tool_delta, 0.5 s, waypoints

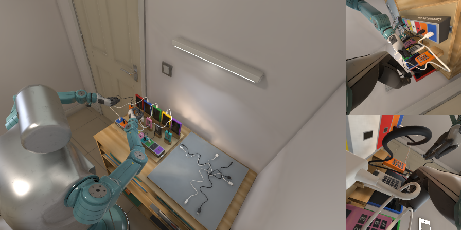R -144 908 917, 59 22 78, -76 -18 62, 0, tips 15 37 105, 19 53 107, 6 45 63. L -312 853 958, 60 28 75, -78 0 63, 3, tips 16 -34 124, 16 -59 125, 6 -45 63. Base. Camera 1843, 6 71 70, 100 -9 0

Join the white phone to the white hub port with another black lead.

R489501499503503487505t501494501i499507499m500500502 L500500501500500500497t503476490i504524490m500500500 B500500500
